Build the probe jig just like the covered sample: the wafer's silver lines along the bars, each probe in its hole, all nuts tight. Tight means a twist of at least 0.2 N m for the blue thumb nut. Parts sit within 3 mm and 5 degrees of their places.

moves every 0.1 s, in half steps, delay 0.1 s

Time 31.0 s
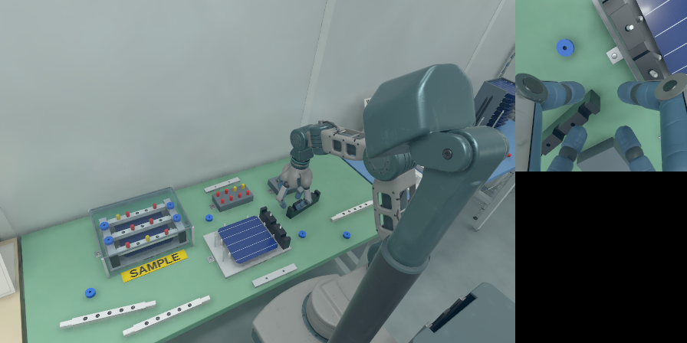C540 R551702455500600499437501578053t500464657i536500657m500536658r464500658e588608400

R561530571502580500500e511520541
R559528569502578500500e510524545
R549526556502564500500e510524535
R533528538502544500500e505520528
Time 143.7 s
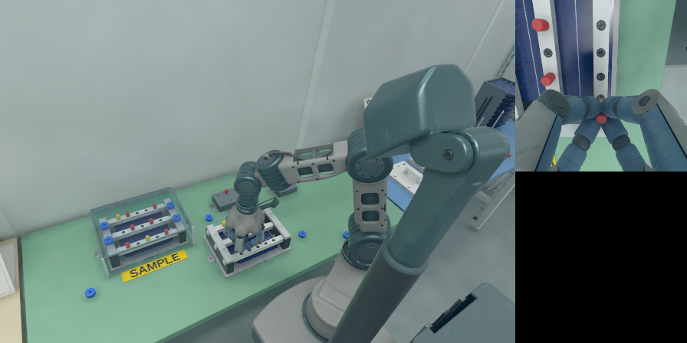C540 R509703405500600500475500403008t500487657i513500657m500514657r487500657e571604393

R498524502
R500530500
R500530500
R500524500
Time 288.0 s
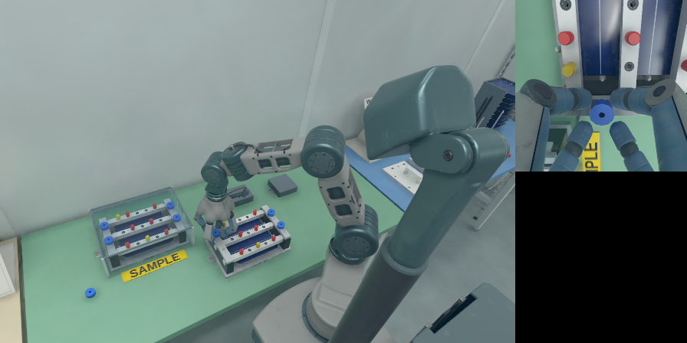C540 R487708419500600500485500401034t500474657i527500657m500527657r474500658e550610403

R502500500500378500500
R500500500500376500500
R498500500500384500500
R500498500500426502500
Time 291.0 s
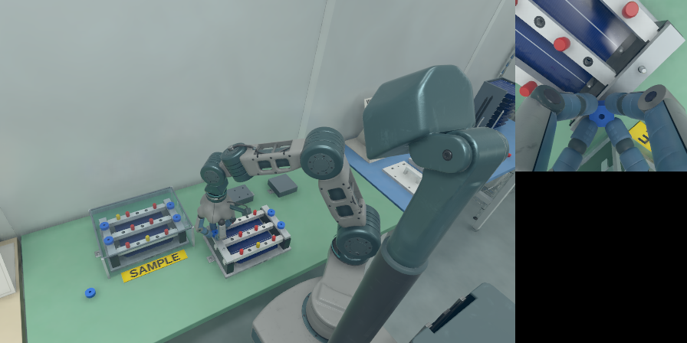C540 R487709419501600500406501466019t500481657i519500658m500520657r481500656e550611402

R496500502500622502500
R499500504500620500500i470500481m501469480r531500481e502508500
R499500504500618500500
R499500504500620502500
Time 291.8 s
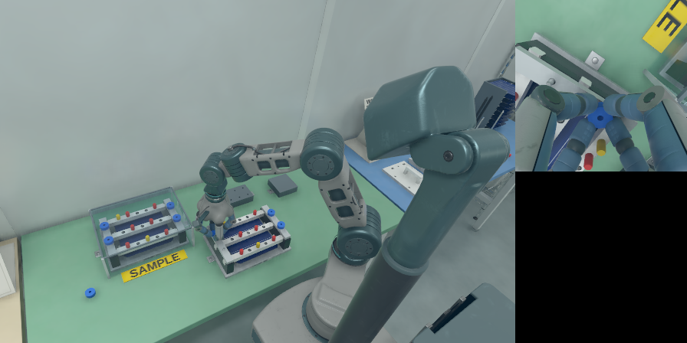C540 R486709418500600500486500599018t500484656i515500656m500520657r476500658e549612402

R509500507500620500500t500518490i476500485m500467480r535500479
R508500503500620500500m499467479r537500476
R504500503500620500500t500520489i473500483m499467479r534500478
R508502501500620498500
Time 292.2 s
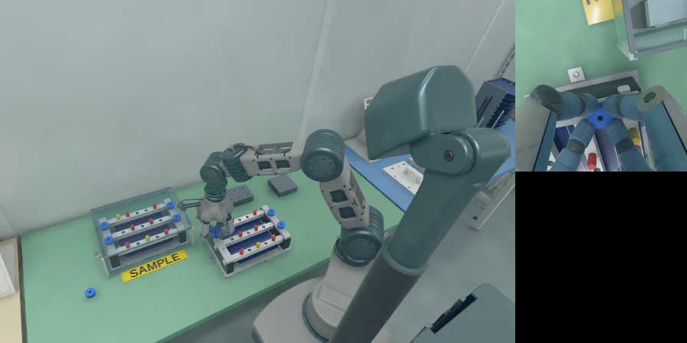C540 R486708419499600500564500577017t500485655i514500656m500522658r477500658e550613402

R510504497498618498500t500516491i478500486m499466478
R506508497498614498500i485501491m498466478r535501477
R501512496498588498500t500515491i478500484m500475483r525500484
R501514494500548498500t500516491i478500485
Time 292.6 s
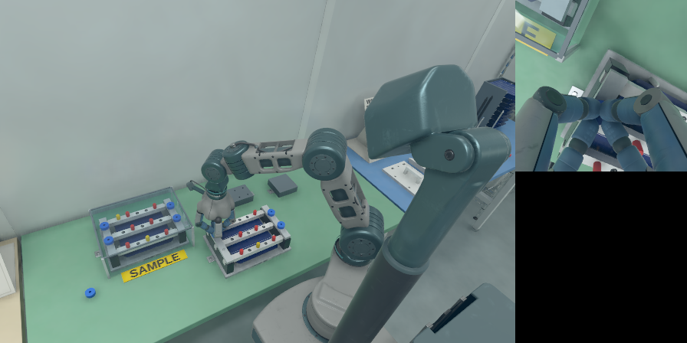C540 R487707420499600500599501515008t500487654i510500654m500514655r483500655e551612402

Rm500475483r528500483
R497514488
hold
Rt500516491i481500486m500476483
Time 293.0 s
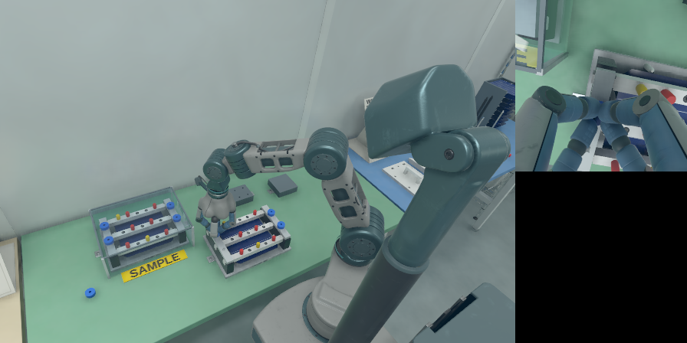C540 R487707420499600500600501496007t500486655i508500653m500513655r481500655e551612402

Rt500509494i489500492m500484489r521500489
Rt500496500i506500501m500501498r504500498
R497514488t500487503i518500505m500514502r493500502
Rt500485504i519500505m500517503r491500503
Rt500485504m500519505r488500505
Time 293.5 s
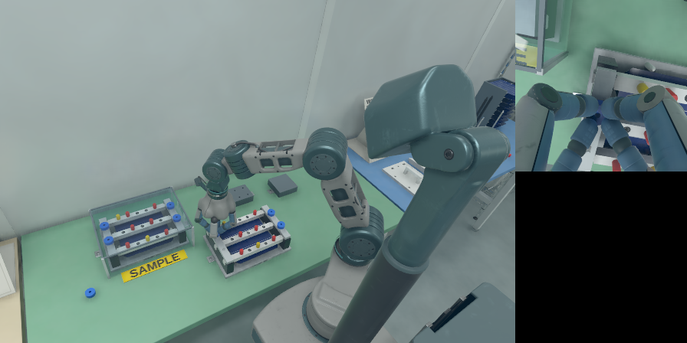C540 R487707419499600500600501495022t500476657i521500656m500516653r480500655e551612402

R500508496t500495501m500519505r488500504
R500482502t500500499m500511503r497500501e508502497
R502454502t500502499m500500501
R498438498500496500500m500495499r502500499
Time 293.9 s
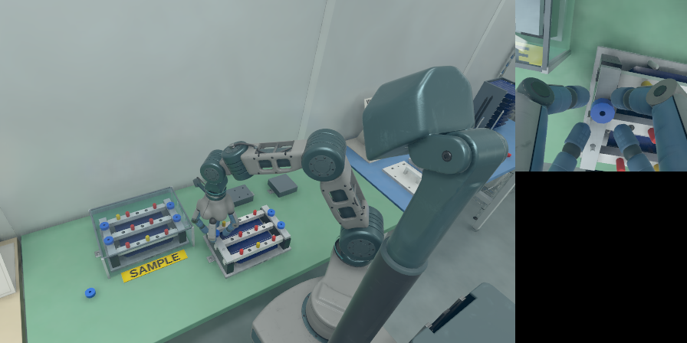C540 R487704418500600500600500495043t500471657i527500657m500533659r470500658e552612402

R485434494500484500500
R457450477500452498500m500497499
R428472459500422498500
R409490449500402500500
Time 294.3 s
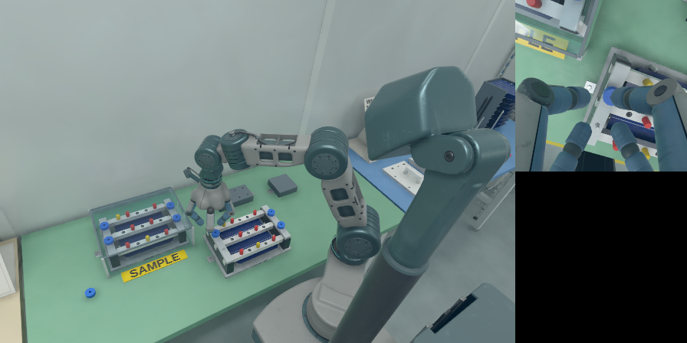C540 R479693414500600500597500526038t500472657i528500657m500529657r472500657e547611401

R405498445500396500500
R407500445500396500500
R405502445500396500500e415532484
R405502445500396502500e415534480
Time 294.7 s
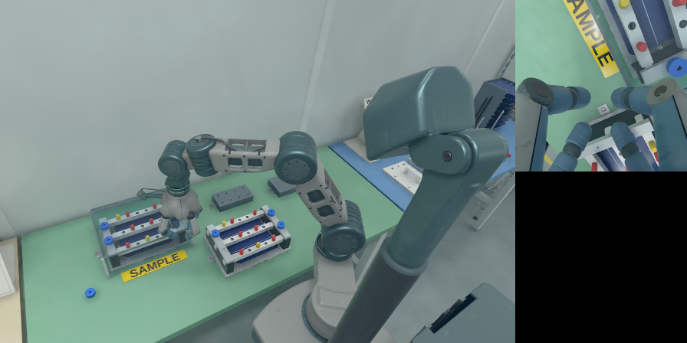C540 R461693404501600500560500580038t500472657i528500657m500528657r472500657e534614400

R407502447500396502500e419536478
R407502447500396502500
R407502447500396502500
R407500447500396502500
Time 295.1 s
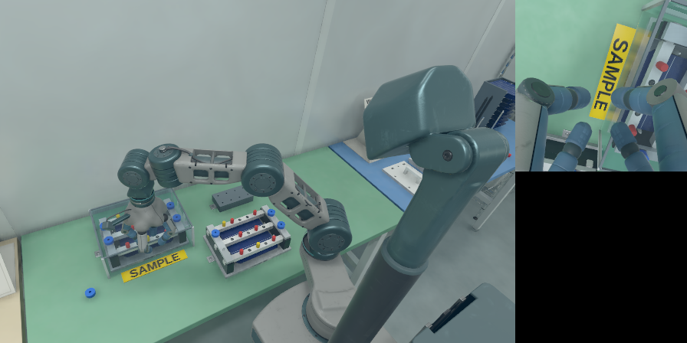C540 R439693392501600500478500598038t500472657i528500657m500528657r472500657e511624394

R407500445500396502500
R407502445500396500500
R407502447500396500500
R407502447500398502500e408532441
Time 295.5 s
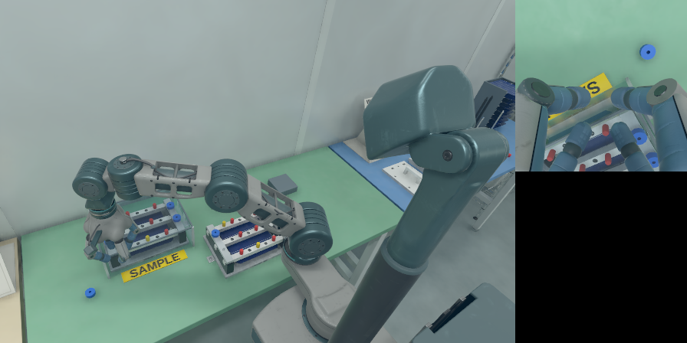C540 R422693382501600500423501563038t500472657i528500657m500528657r472500657e496630388

R413506448500402502500e415526432
R432530456500422502500e437528445
R454556471500450502500
R479568491500476502500
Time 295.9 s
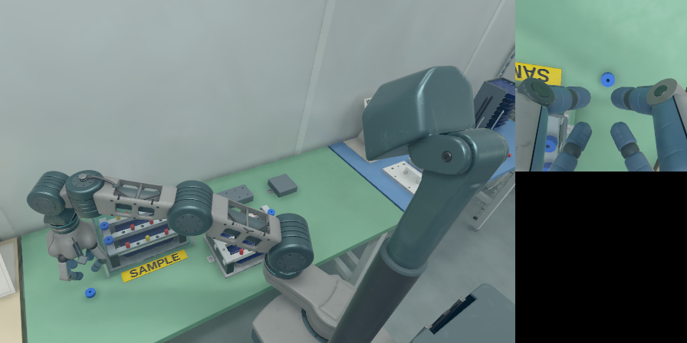C540 R405697372501600500400501505038t500472657i528500657m500528657r472500657e478638377

R494568499
R500568500
R502566500
R500560500
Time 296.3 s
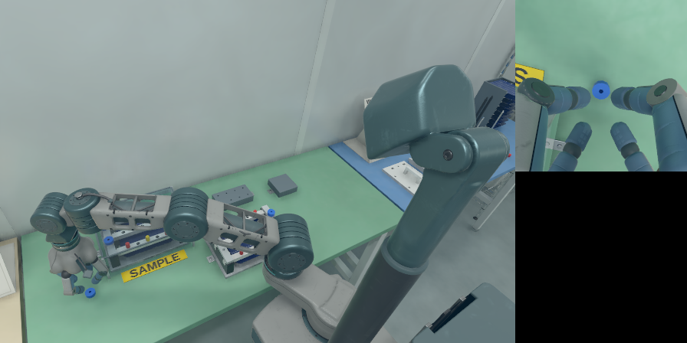C540 R404713372501600500400501499038t500472657i528500657m500528657r472500657e475643376

R500548500
R500528502
hold
hold
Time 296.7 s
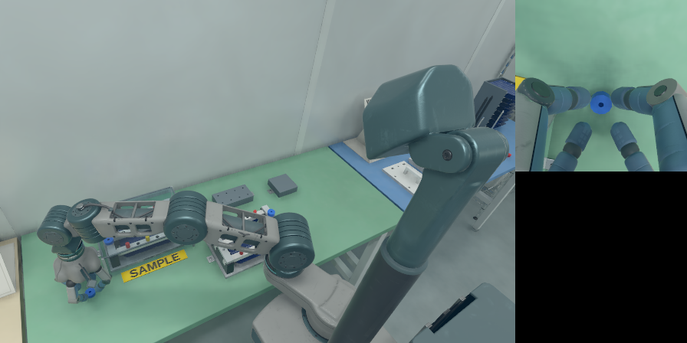C540 R404720372500600500400500499038t500472657i528500657m500528657r472500657e475646376

hold
R500514500
R500528502
R500534502
R500530500
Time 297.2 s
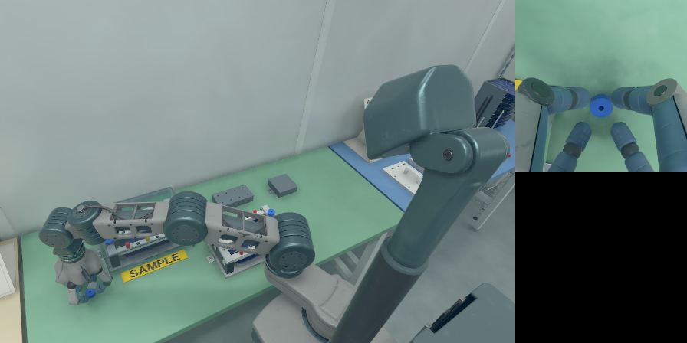C540 R403724372500600500400500499038t500472657i528500657m500528657r472500657e474647376

R502518500
R500506500
hold
hold
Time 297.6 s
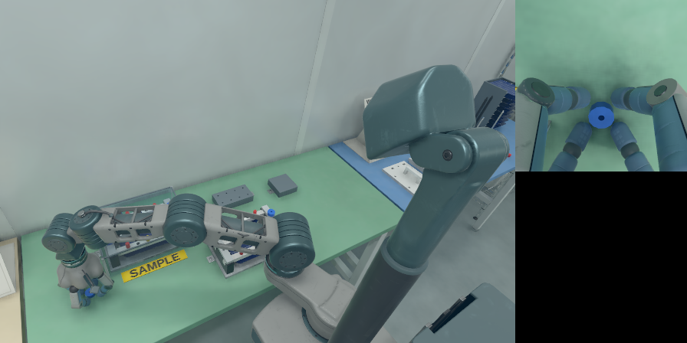C540 R404727372500600500400500499037t500472657i527500657m500528657r472500657e474648376

Rt500504500i495500500m500495500r505500500
hold
Rt500504500m500495500r505500500
Rt500504500i495500500m500495500r505500500
Rt500504500i495500500m500495500r505500500
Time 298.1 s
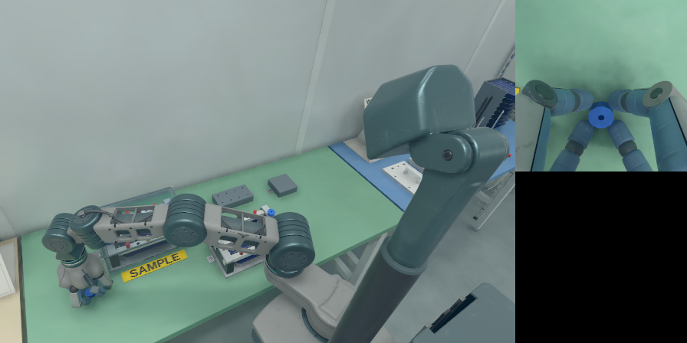C540 R403727372500600500400500499029t500475657i523500657m500524657r476500657e474648376

Rt500504500i495500500m500495500r505500500
Rt500504500i501500500m500499500r501500500
Rt500501500i497500499m500498499r503500499
Rt500503498i492500496m500493496r508500496
Rt500505497i489500495m500489495r511500495
